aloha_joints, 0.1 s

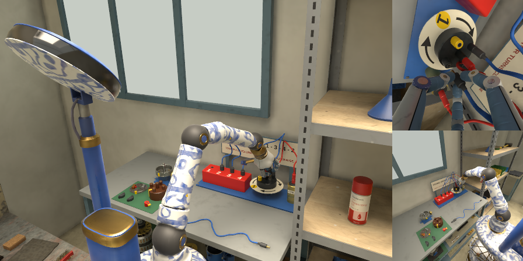R joints -5 29 -22 89 26 30 -25, 691 -111 158, 58 -8 -81, 81 -6 59, 13, tips 0 -14 146, 13 6 146, -13 7 145. Torso joints 479. Base. Camera -582 -553 879, 78 52 -36, 53 -84 -5
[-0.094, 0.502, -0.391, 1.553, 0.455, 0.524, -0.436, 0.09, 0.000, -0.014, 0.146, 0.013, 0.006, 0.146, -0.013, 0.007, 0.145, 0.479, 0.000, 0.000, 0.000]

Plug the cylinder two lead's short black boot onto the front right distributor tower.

[-0.085, 0.529, -0.402, 1.535, 0.523, 0.558, -0.491, 0.00, 0.000, -0.004, 0.142, 0.000, -0.001, 0.139, -0.001, 0.001, 0.139, 0.480, 0.000, 0.000, 0.000]
